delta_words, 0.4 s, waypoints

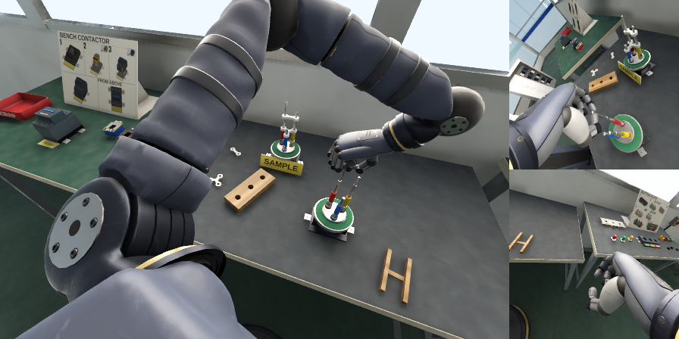R 495 364 -183, -17 97 19, 76 0 65, 11, tips 17 28 106, 18 66 108, 6 43 74, -10 40 66, -21 39 59. L 212 376 351, 0 100 0, 89 0 -45, 0, tips 18 -37 105, 20 -54 107, 7 -44 73, -10 -41 65, -22 -39 58. Base. Head 50 47. Camera 605, 0 73 68, 100 0 0

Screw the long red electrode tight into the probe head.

R right 0 open 1t500500500i500500500m500500500r500500499l500500500 L left 1 up 1 away 2 cw 29t502485492i503515490m500500496r500500496l502500496 B500500500 E498500
